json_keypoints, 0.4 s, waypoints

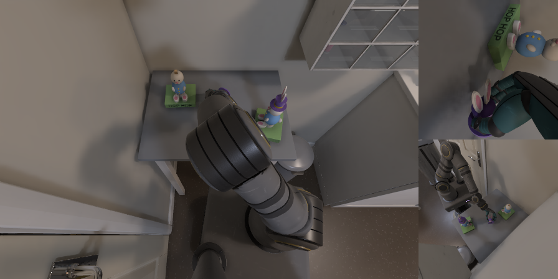R 480 197 41, 65 -41 -64, 42 90 -15, 26, tips 13 18 104, 18 56 105, 3 57 105. Base. Camera 1 169 635, 44 7 -90, 15 -99 0
{"arm": {"points": [402.2, 246.0, 118.5, 470.4, 176.5, 44.8, 489.6, 217.4, 38.2], "thumb": [12.7, 18.4, 104.3], "index": [17.6, 56.2, 105.4], "middle": [3.4, 57.2, 105.2]}, "base": [0.0, 0.0, 0.000]}

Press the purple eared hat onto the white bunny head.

{"arm": {"points": [434.4, 272.4, 177.3, 458.8, 203.2, 81.1, 480.9, 224.6, 76.4], "thumb": [14.5, 39.8, 97.5], "index": [17.0, 42.4, 101.3], "middle": [3.7, 49.6, 102.9]}}
